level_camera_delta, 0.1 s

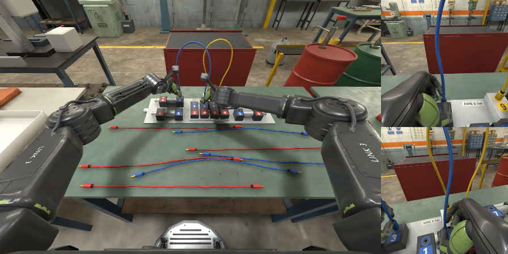R 67 449 589, -52 77 37, 51 -8 86, 5, tips 18 33 106, 18 61 108, 6 44 74, -10 41 66, -21 39 59. L -53 448 637, 56 80 21, 26 7 -96, 5, tips 17 -33 106, 18 -61 108, 7 -44 74, -10 -40 66, -21 -39 60. Base. Head 0 49. Camera 527, 0 75 66, 100 0 0

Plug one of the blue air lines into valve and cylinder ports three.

R500501501500500500497t500502500i500498500m500500500l500500500 L500501500500500500497t500498500i501503500m500500499r500500500l500500500 B500500500
